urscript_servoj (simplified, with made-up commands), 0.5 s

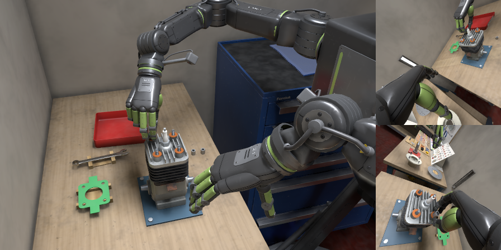R joints 95 66 -98 101 114 -48 -33, 492 -233 203, 6 10 -99, 51 85 11, 17, tips 15 31 124, 23 63 125, 6 63 125, -10 40 66, -22 39 58. L joints 101 50 -87 118 82 -65 33, 452 111 276, 0 0 -100, -78 62 0, 96, tips 15 12 123, 21 -106 124, 4 -106 125, -13 -107 122, -28 -104 102. Torso joints 434. Base. Camera 667 438 706, -31 -76 -57, -93 38 0
right: servoj([1.6614, 1.1487, -1.7063, 1.7653, 1.9817, -0.8329, -0.5758])
right: rq_move(210)
right: set_thumb([0.015, 0.031, 0.124])
right: set_index([0.023, 0.063, 0.125])
right: set_middle([0.006, 0.063, 0.125])
right: set_ring([-0.010, 0.040, 0.066])
right: set_little([-0.022, 0.039, 0.058])
left: servoj([1.7606, 0.8811, -1.5178, 2.0578, 1.4380, -1.1332, 0.5737])
left: rq_move(0)
left: set_thumb([0.015, 0.012, 0.123])
left: set_index([0.021, -0.106, 0.124])
left: set_middle([0.004, -0.106, 0.125])
left: set_ring([-0.013, -0.107, 0.122])
left: set_little([-0.028, -0.104, 0.102])
set_torso([0.434])
set_base([0.000, 0.000, 0.0000])

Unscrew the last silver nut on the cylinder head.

right: servoj([1.8684, 1.1147, -1.9089, 2.0209, 1.2474, -0.8868, 0.6951])
right: set_thumb([0.015, 0.030, 0.124])
right: set_little([-0.021, 0.039, 0.059])
left: servoj([1.7640, 0.8807, -1.5155, 2.0564, 1.4418, -1.1357, 0.5723])
set_torso([0.432])
set_base([0.000, 0.000, -0.0001])
